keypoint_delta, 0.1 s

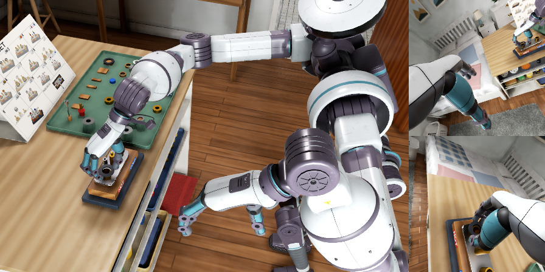R -237 981 876, 0 100 1, -79 0 -61, 38, tips 22 28 153, 33 86 154, 9 88 154. L 83 698 488, -1 100 0, 100 1 -6, 119, tips 21 14 152, 30 -130 154, 6 -130 154. Camera 1927, 4 68 73, 100 -6 0

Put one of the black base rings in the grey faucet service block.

R500502500488500491512500509t501511498i499493498m500496499 L500500500500500500500500500
